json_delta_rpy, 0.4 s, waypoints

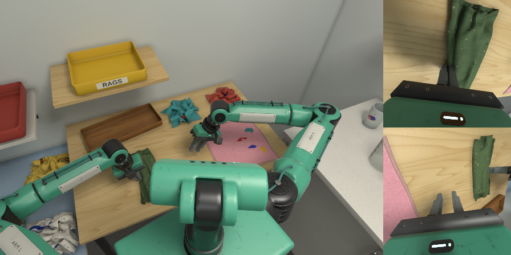R 457 -240 75, 9 46 -89, 14 88 46, 24. L 492 12 16, -4 -24 -97, -15 -96 24, 4. Base. Camera -78 113 921, 57 -36 -74, -53 -85 1

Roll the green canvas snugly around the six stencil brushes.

{"right": {"position": {"x": 0.1, "y": -0.2, "z": -0.2}}, "left": {"position": {"x": 0.4, "y": -1.5, "z": -0.8}, "grip": 0.01}}
